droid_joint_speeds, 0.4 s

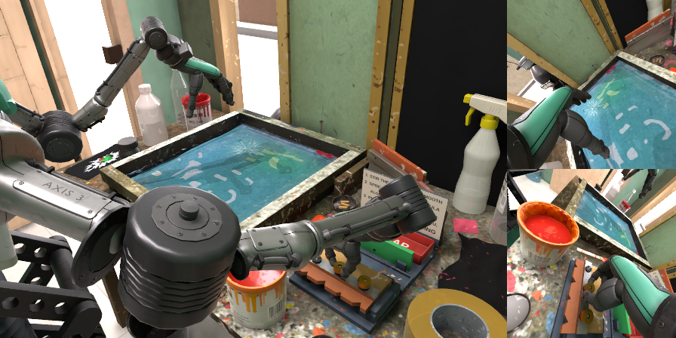R joints 62 55 -67 60 116 -73 -92, 519 -353 78, 0 2 -100, 11 99 2, 7, tips 16 33 124, 15 63 125, 7 45 62, -10 43 56, -22 42 51. L joints 38 7 -18 107 5 -99 20, 556 125 234, 0 0 -100, -100 0 0, 96, tips 15 12 123, 21 -106 124, 4 -106 125, -13 -107 122, -28 -104 102. Torso joints 258. Base. Camera 118 -705 597, 48 72 -51, 81 -58 -7

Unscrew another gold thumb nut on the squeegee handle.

[0.25, -0.49, -0.06, -0.74, -0.26, -0.72, -0.98, 1.00, 0.000, 0.000, 0.000, 0.000, 0.000, 0.000, 0.000, 0.000, 0.000, 0.000, 0.000, 0.000, 0.000, 0.000, 0.000, 0.00, 0.00, -0.01, 0.01, 0.00, -0.01, 0.00, 0.00, 0.000, 0.000, 0.000, 0.000, 0.000, 0.000, 0.000, 0.000, 0.000, 0.000, 0.000, 0.000, 0.000, 0.000, 0.000, 0.000, 0.000, 0.000, 0.000]
